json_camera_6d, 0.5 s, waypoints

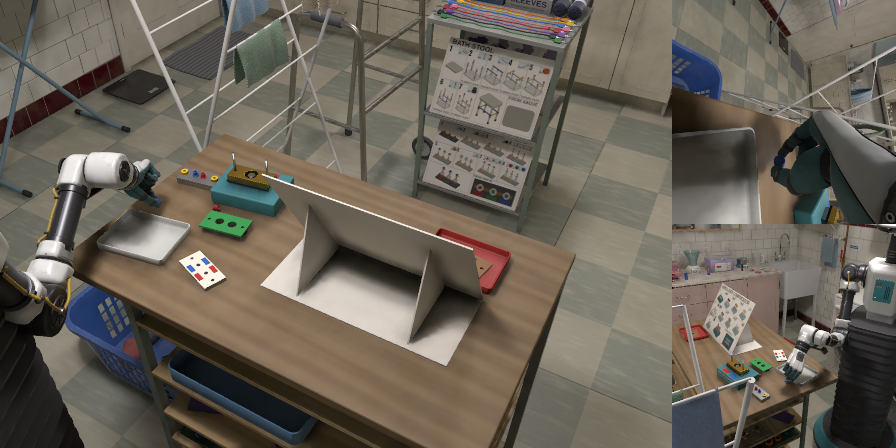R -430 -57 1544, 45 54 71, -40 -60 70, 3, tips 15 34 124, 15 61 125, 7 44 64, -10 42 57, -21 41 52. Base. Camera 993, -1 -76 -65
{"arm": {"position": [-0.430, -0.057, 1.544], "rotation": [-0.802, 0.595, 0.051, -0.397, -0.596, 0.697], "gripper": 0.003, "thumb": [0.015, 0.034, 0.124], "index": [0.015, 0.061, 0.125], "middle": [0.007, 0.044, 0.064], "ring": [-0.010, 0.042, 0.057], "little": [-0.021, 0.041, 0.052]}, "base": [0.000, 0.000, 0.000]}

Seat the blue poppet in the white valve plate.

{"arm": {"position": [-0.411, -0.054, 1.512], "rotation": [-0.921, 0.371, 0.120, -0.176, -0.668, 0.723], "gripper": 0.000, "thumb": [0.015, 0.041, 0.123], "index": [0.016, 0.054, 0.123], "middle": [0.006, 0.044, 0.064], "ring": [-0.010, 0.043, 0.057], "little": [-0.021, 0.042, 0.053]}, "base": [0.000, 0.000, 0.000]}
